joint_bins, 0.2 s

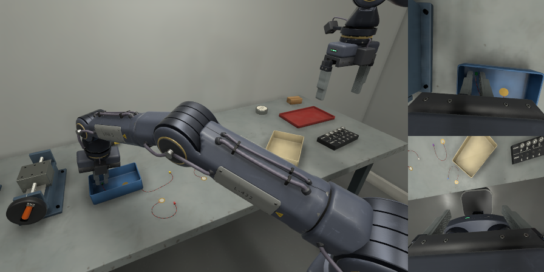R joints -43 22 -2 83 -14 89 44, 377 -11 306, 0 0 -100, 0 -100 0, 110. L joints 36 59 -5 32 -12 62 -31, 585 641 28, 20 17 -97, 11 -98 -15, 14. Torso joints 510. Camera -35 505 521, 80 -28 -53, -33 -94 -2

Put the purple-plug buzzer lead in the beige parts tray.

128 128 128 128 128 128 128 255 126 122 128 124 128 138 127 32 128
